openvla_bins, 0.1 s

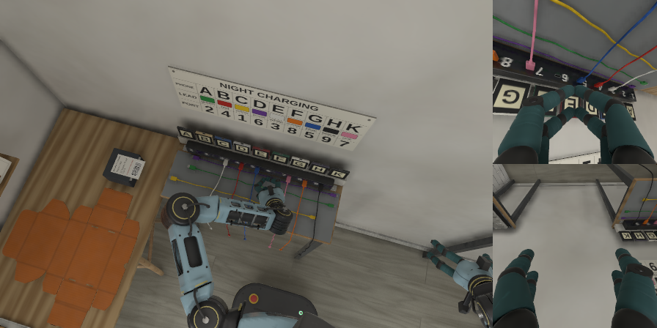R 556 244 970, 16 -25 96, -96 -26 9, 112, tips 19 -66 131, 19 66 131, -19 66 131, -19 -66 131. L 72 73 1311, -13 -44 89, -98 22 -4, 0, tips 19 7 130, 19 -8 130, -19 -7 130, -19 7 129. Base. Camera 2227, 0 -33 -94

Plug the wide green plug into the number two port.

128 128 128 128 128 128 255 128 128 128 128 128 128 128 128 128 128 128 128 115 125 130 125 125 115 7 128 128 128 128 128 128 128 128 128 128 128 128 128 128 128
